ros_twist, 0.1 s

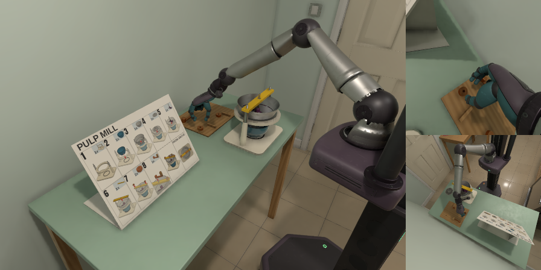R 694 160 74, 0 0 -100, 72 70 0, 37, tips 15 21 124, 24 73 125, 6 72 125, -10 40 66, -21 39 59. Base. Camera -158 860 719, 64 -53 -56, -64 -77 1

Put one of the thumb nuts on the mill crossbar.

twist: {linear: {x: 0.001, y: 0.001, z: -0.099}, angular: {x: 0.09, y: -0.06, z: -0.08}}
gripper: {position: 0.036}
thumb: {thumb_x: 0.000, thumb_y: 0.000, thumb_z: 0.000}
index: {index_x: 0.000, index_y: 0.000, index_z: 0.000}
middle: {middle_x: 0.000, middle_y: 0.000, middle_z: 0.000}
ring: {ring_x: 0.000, ring_y: 0.000, ring_z: 0.000}
little: {little_x: 0.000, little_y: 0.000, little_z: 0.000}
cmd_vel: {linear: {x: 0.000, y: 0.000}, angular: {z: 0.00}}
